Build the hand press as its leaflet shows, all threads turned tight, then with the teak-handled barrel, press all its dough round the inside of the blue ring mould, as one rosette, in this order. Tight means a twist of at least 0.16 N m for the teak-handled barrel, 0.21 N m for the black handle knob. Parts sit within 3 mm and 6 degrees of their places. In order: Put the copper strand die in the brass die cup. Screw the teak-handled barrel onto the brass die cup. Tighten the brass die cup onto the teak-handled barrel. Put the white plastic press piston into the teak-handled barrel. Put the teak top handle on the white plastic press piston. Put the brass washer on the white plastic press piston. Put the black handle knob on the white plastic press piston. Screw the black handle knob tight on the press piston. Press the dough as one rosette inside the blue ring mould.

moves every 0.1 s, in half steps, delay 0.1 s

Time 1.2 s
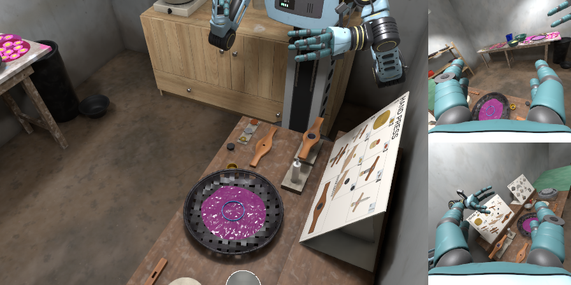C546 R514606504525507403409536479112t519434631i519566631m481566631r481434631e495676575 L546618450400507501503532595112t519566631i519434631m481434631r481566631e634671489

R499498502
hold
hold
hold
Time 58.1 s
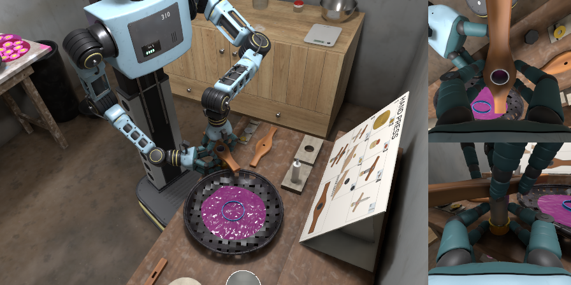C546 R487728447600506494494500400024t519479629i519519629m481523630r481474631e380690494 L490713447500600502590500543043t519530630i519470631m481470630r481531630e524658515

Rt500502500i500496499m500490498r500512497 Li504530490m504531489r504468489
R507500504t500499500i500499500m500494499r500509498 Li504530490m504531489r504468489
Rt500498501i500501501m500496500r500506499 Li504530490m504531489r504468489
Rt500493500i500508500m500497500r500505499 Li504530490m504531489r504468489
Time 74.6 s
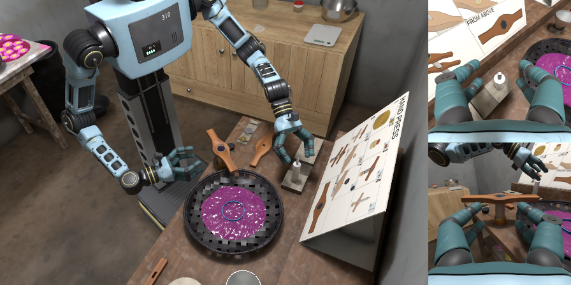C546 R467715438592500540540500408056t519464631i519536631m481536631r481464631e367688467 L551703424524558422404500471050t519532631i519466632m481466631r481534632e522678542

L503538483t500495499i500508499m500508499r500492499
L502528489t500481495i500529491m500529491r500471491
Lt500492498i500512497m500511497r500488497
Lt500482494i500527490m500527490r500473490
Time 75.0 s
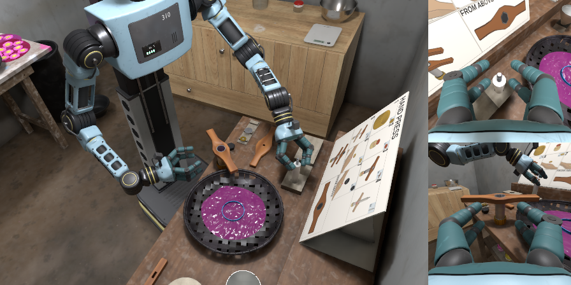C546 R467715437592500540540500408056t519464631i519536631m481536631r481464631e367688467 L552708422524558422404500470017t519518628i519486627m481482628r481518628e520678539

Lt500509503i500487504m500489503r500511503
Lm500487503r500513503
Lm500485503r500515503
Lt500505501m500493502r500507502
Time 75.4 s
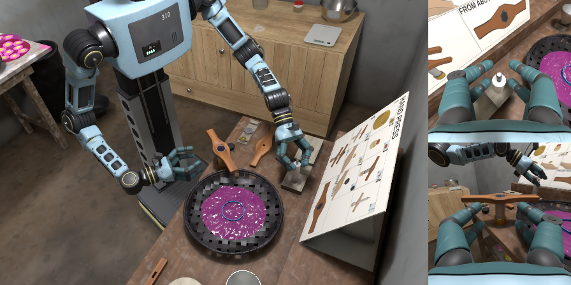C546 R467715438592500540540500408056t519464631i519536631m481536631r481464631e367688467 L552708422524558422404500470033t519526631i519476631m481472631r481527631e520678539

Lm500500501r500501500
Lm500503500r500497500
L499498502t500494500i500505500m500508499r500492499
Lr500489500
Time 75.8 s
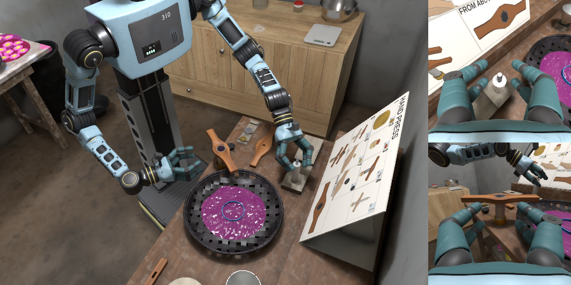C546 R467715438592500540540500408056t519464631i519536631m481536631r481464631e367688467 L552708422524558422404500470036t519526631i519474631m481473632r481527631e520678539

Lt500494500i500506500m500506500r500494500
Lt500495500i500506500m500505500r500494500
Lm500505500
Lt500496499i500505499m500505499r500494499
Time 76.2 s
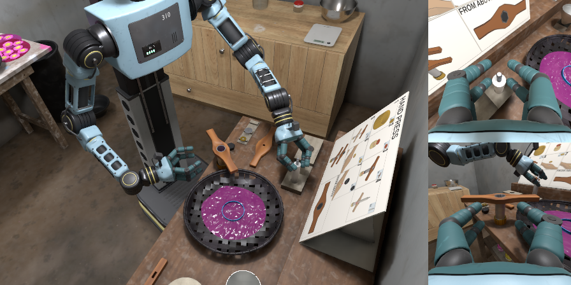C546 R467715438592500540540500408056t519464631i519536631m481536631r481464631e367688467 L552708422524558422404500470022t519519631i519481631m481480631r481519631e520678539

Lt500492497i500511496m500511496r500487496
Lt500499500i500501500m500502500r500499500
Lt500502501i500498501m500502500
hold
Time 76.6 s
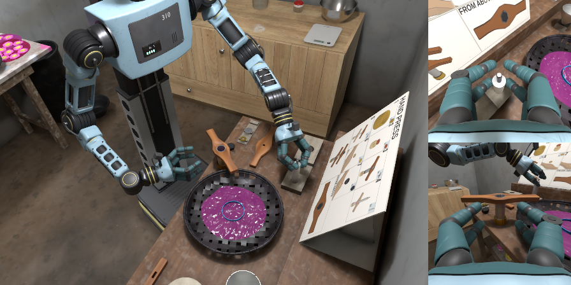C546 R467715438592500540540500408056t519464631i519536631m481536631r481464631e367688467 L552708422524558422404500470015t519516631i519485630m481481631r481518631e520678539

Lm500503500
Lr500499499
Lm500503499
Lm500503499r500498499
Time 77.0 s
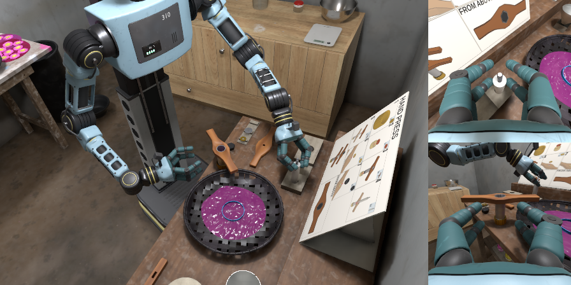C546 R467715438592500540540500408056t519464631i519536631m481536631r481464631e367688467 L552708422524558422404500470019t519517631i519483631m481481632r481519631e520678539

Lm500503499
L499496502r500497499
L499484502m500503499
L499470502
L499450502r500497499
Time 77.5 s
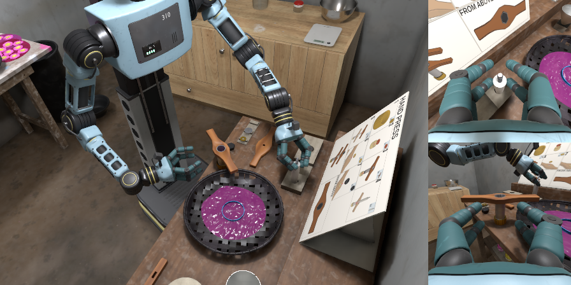C546 R467715437592500540540500408056t519464631i519536631m481536631r481464631e367688467 L552706422524558422405500470019t519517631i519483631m481482631r481519631e520678539

L493438503r500496499
L474434512e511492509
L446434523500502500500m500504499
L409436538
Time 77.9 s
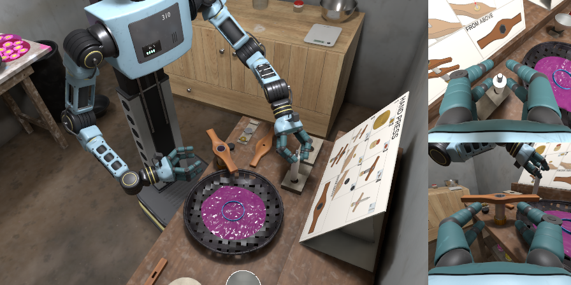C546 R467715437592500540540500408056t519464631i519536631m481536631r481464631e367688467 L547695423524558422404500471019t519517631i519483631m481482631r481519631e522677540

L376436549500504500500r500496499
L355438557500504500500r500495499
L345444562500506500500e469528532
L339450564e466528526
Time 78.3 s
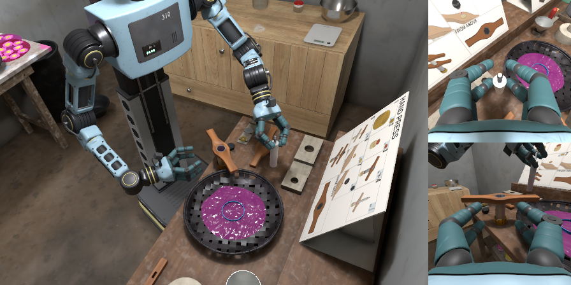C546 R467715438592500540540500408056t519464631i519536631m481536631r481464631e367688467 L528687431523558421404500472019t519517631i519483631m481482631r481518631e518681546

L338456565500506500500e461526518
L337462564r500495499e453528511
L345472562499504502500e449528506
L372490553e454524510
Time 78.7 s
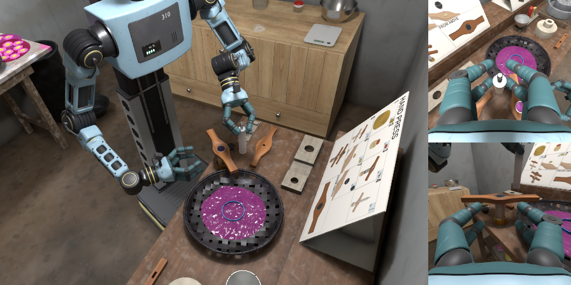C546 R467715438592500540540500408056t519464631i519536631m481536631r481464631e367688467 L503681441521557421403501475019t519517631i519483631m481482631r481518631e511686549

L405508540
L442514526r500495499
L471510513m500505499
hold
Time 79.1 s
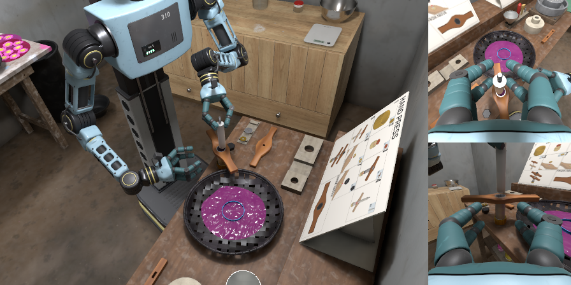C546 R467715438592500540540500408056t519464631i519536631m481536631r481464631e367688467 L491682446520557421403500475019t519517631i519483631m481482631r481518632e506688551

L496500502500502500500m500505498r500494498
hold
hold
Lm500506498
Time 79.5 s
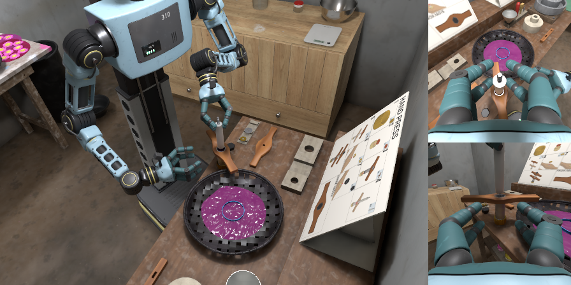C546 R467715437592500540540500408056t519464631i519536631m481536631r481464631e367688467 L491682446520557420403500476019t519517631i519483631m481482631r481518631e506688551

hold
hold
L499506502502500501500
L499512502501500503500
L499518502
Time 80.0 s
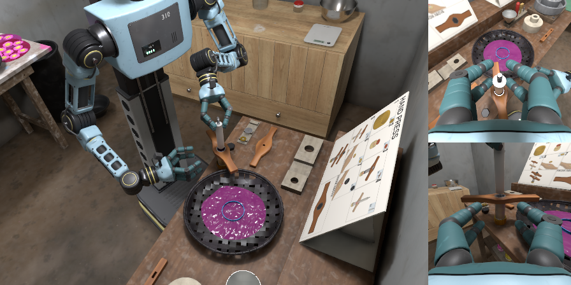C546 R467715437592500540540500408056t519464631i519536631m481536631r481464631e367688467 L491683446519558421403500476019t519517631i519483631m481482631r481518631e506688551

L499522502m500507498
L499528502
L501536503
L500546504
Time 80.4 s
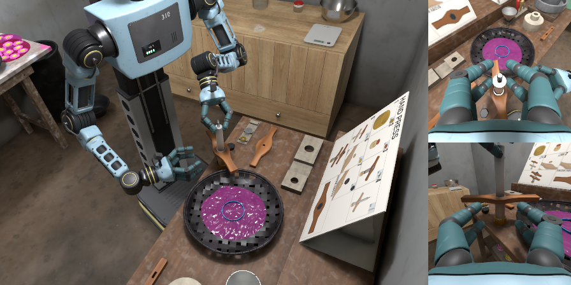C546 R467715437592500540540500408056t519464631i519536631m481536631r481464631e367688467 L491687446519558421403499476019t519517631i519483631m481482631r481518631e505689554

L498552503
L498556503r500494498e498500522
L498552503m500507498
L501538503r500494497
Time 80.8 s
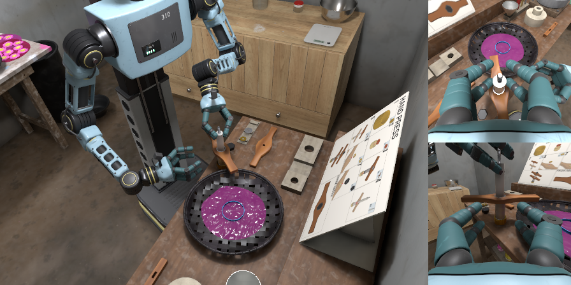C546 R467715438592500540540500408056t519464631i519536631m481536631r481464631e367688467 L491695446519558421403499476019t519517631i519483631m481482631r481518631e505689558

L501520503500500500500
hold
hold
Lm500508498
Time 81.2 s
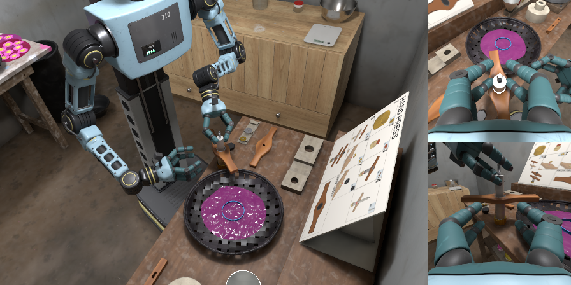C546 R467715437592500540540500408056t519464631i519536631m481536631r481464631e367688467 L491699446519558421403499476019t519517631i519483631m481482631r481518631e505689559

hold
Lt500506500i500494500m500501498r500500499
L499498502501502498500t500518500i500482500m500487499r500514500
Lt500525500i500474500m500474499r500527499
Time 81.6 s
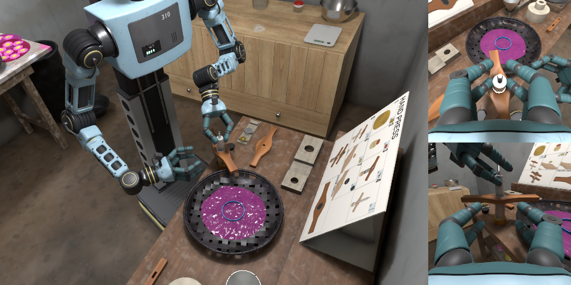C546 R467715437592500540540500408056t519464631i519536631m481536631r481464631e367688467 L491699446519558421403499476031t519524631i519477631m481480630r481521630e505689559

Lm500473500r500527500
L499496502499498502500m500483500r500516500
L499480502499498502500m500493500
L499460502r500501500
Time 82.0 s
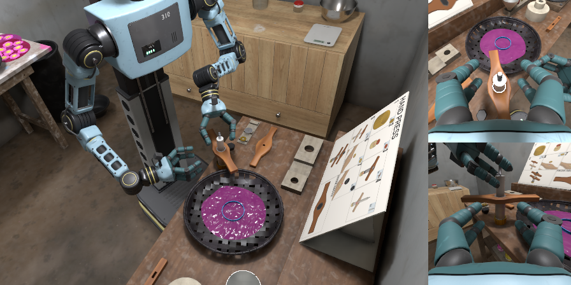C546 R467715437592500540540500408056t519464631i519536631m481536631r481464631e367688467 L491699446519558421403499476070t519543631i519457631m481457631r481544631e505689558

L499442502
L503434502
L517424506500506500500e529488476
L539424512503516499500
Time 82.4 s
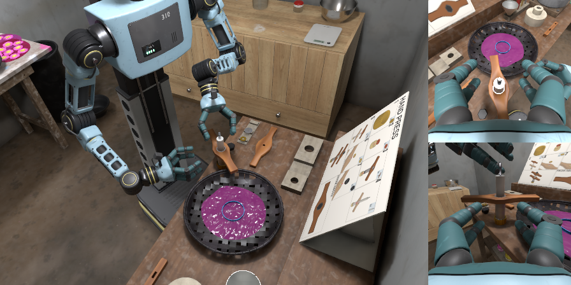C546 R467715437592500540540500408056t519464631i519536631m481536631r481464631e367688467 L491690446519558421403499476071t519543631i519456631m481456631r481544631e506688555

L576458530503530499500
L607502551505542499500
L621546567505552499500
R500498504 L623574575505558499500
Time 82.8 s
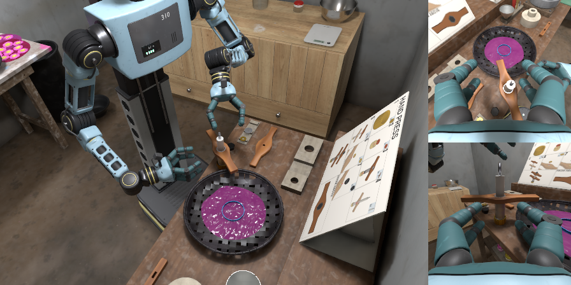C546 R467715437592500540540500408056t519464631i519536631m481536631r481464631e367688467 L502685450506560420400500493072t519544631i519456631m481456631r481544631e520680565

L616594578504560500500
L611606575504558500500
L605616569502552501500
L593622559502546501500
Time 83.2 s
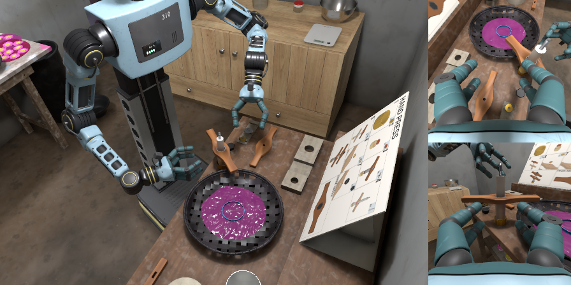C546 R467715438592500540540500408056t519464631i519536631m481536631r481464631e367688467 L520701462480564426404500526072t519544631i519456631m481456631r481544631e530665580

L567614541500538500500
L538596523500528500500
L515562509
L502534504501508498500
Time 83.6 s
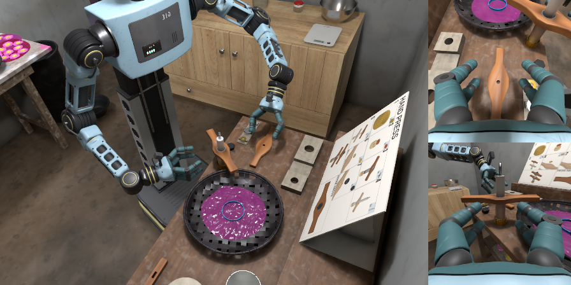C546 R467715438592500540540500408056t519464631i519536631m481536631r481464631e367688467 L530719468465564431411499545072t519544631i519456631m481456631r481544631e529667577

hold
hold
hold
hold
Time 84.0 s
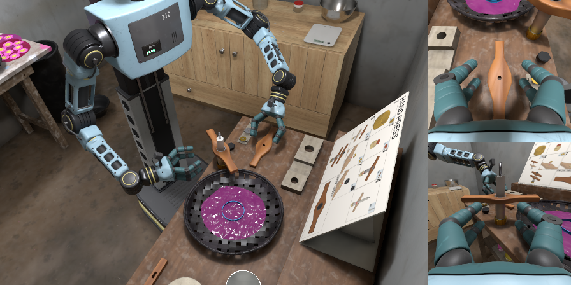C546 R467715438592500540540500408056t519464631i519536631m481536631r481464631e367688467 L531722468464564432412500547072t519544631i519456631m481456631r481544631e529668577

hold
L494514494
L491530488
L489540484
L489540484
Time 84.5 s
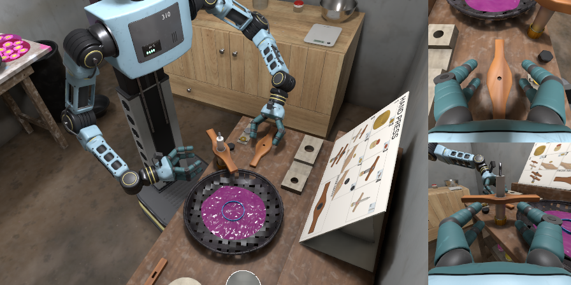C546 R467715438592500540540500408056t519464631i519536631m481536631r481464631e367688467 L530725467464564432412500547072t519544631i519456631m481456631r481544631e528670575

L493528489
L494516494
hold
hold
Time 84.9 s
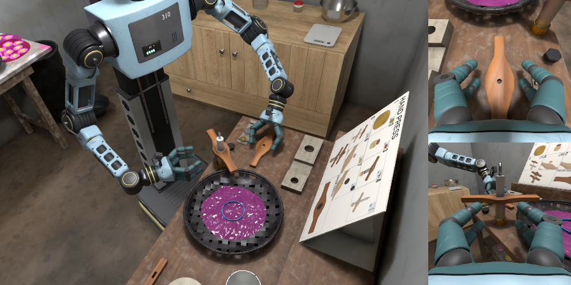C546 R467715438592500540540500408056t519464631i519536631m481536631r481464631e367688467 L529729465464564432412500547072t519544631i519456631m481456631r481544631e527672573

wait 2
Lt500489500i500511500m500512501r500487501
hold
Lt500490500i500511500m500511500r500489500
Lt500497499i500506499m500506499r500494499
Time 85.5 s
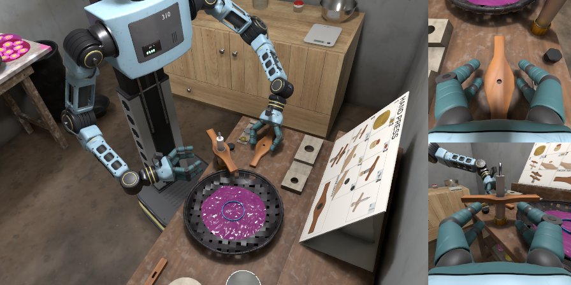C546 R467715438592500540540500408056t519464631i519536631m481536631r481464631e367688467 L529729465464564432412500547054t519534631i519464631m481465632r481535632e527672573

Lt500495499i500509498m500510498r500490498
Lt500492498i500513497m500516497r500485497
Lt500493499i500511498r500485497
Lt500503501i500496501m500503500r500497500
